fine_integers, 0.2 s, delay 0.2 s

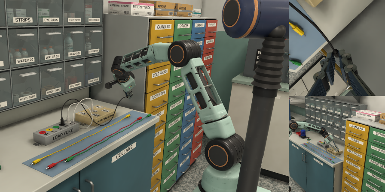R 650 -280 999, 30 -68 -67, 87 -8 48, 11. Base. Camera -214 887 1431, 52 -80 -29, -83 -56 6
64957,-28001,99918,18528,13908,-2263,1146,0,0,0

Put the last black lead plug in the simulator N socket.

65639,-23027,104123,21322,10484,3344,0,6,-1,0
